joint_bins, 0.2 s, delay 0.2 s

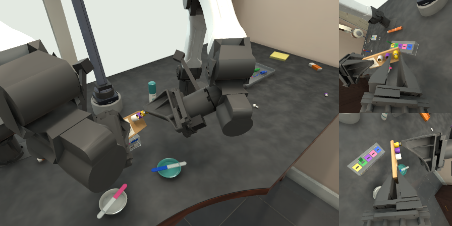R joints 24 17 94 70 46 45, 290 -43 153, -29 64 -72, 44 75 49, 8. L joints 25 20 102 69 30 16, 249 40 138, -45 -75 -49, -18 61 -77, 21. Camera 623 -146 447, -66 43 -61, 54 84 0

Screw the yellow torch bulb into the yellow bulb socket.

128 128 128 128 128 128 0 124 121 145 125 128 206 70
